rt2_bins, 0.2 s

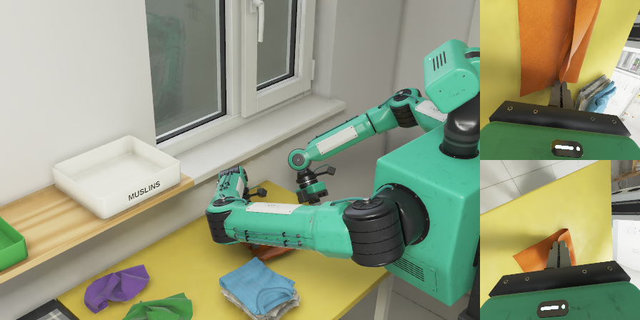R 530 -150 805, -60 12 -79, -78 15 61, 2. L 585 90 804, -60 12 -79, -78 14 61, 2. Base. Camera -458 1077 1907, 65 -58 -49, -67 -75 0

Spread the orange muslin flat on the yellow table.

0 128 129 128 128 128 128 204 128 128 128 128 128 128 204 128 128 128
